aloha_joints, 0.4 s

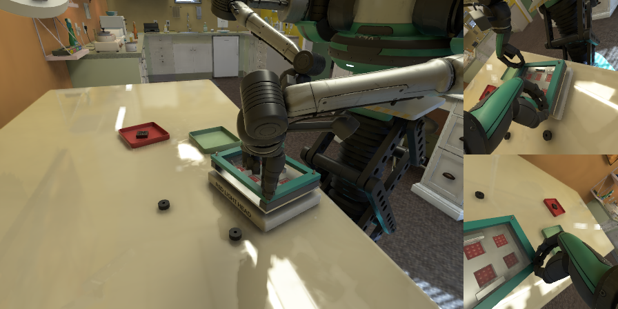R joints 101 24 -117 122 -111 100 -20, 360 -98 94, 0 1 -100, 49 -87 -1, 17, tips 13 30 123, 23 61 124, 7 62 124, -10 40 63, -21 39 57. L joints 82 25 -90 60 -60 88 77, 494 89 94, -1 0 -100, 71 70 -1, 16, tips 17 -31 124, 24 -62 125, 6 -63 125, -10 -40 62, -21 -40 56. Torso joints 304. Base. Camera 780 372 380, -51 -72 -47, -82 58 1
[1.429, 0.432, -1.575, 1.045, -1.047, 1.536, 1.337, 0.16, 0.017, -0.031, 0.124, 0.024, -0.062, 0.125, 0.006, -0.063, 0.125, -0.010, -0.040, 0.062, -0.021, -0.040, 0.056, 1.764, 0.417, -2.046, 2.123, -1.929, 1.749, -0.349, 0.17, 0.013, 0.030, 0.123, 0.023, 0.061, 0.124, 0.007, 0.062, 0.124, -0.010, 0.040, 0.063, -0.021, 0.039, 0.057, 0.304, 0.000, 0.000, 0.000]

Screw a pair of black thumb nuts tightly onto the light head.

[1.466, 0.204, -1.642, 0.774, -1.137, 1.821, 0.862, 0.01, 0.017, -0.054, 0.115, 0.022, -0.050, 0.121, 0.006, -0.051, 0.120, -0.010, -0.041, 0.057, -0.021, -0.041, 0.053, 1.759, 0.316, -2.030, 1.775, -1.392, 1.769, 0.222, 0.01, 0.018, 0.054, 0.115, 0.022, 0.053, 0.122, 0.006, 0.053, 0.120, -0.010, 0.040, 0.058, -0.021, 0.040, 0.053, 0.304, 0.000, 0.000, 0.000]
